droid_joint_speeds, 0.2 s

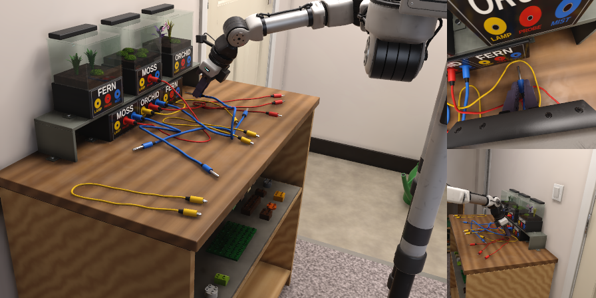R joints 77 96 -101 111 73 -53 41, 778 -182 46, 50 0 -87, 0 -100 0, 12. Torso joints 605. Camera 166 1032 525, 35 -83 -44, -91 -42 5

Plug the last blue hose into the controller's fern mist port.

[-0.07, -0.05, 0.00, -0.08, -0.12, 0.04, 0.04, 1.00, 0.000]
